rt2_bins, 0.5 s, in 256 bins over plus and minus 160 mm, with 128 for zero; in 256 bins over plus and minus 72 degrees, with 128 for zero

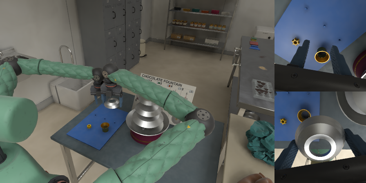R 644 15 258, 1 0 -100, 25 -97 0, 94. L 716 160 168, 1 0 -100, 49 -87 0, 44. Base. Camera -51 -490 885, 76 37 -54, 46 -89 3

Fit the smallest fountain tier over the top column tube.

0 153 57 217 128 128 107 60 59 154 61 129 128 129 153 128 128 128
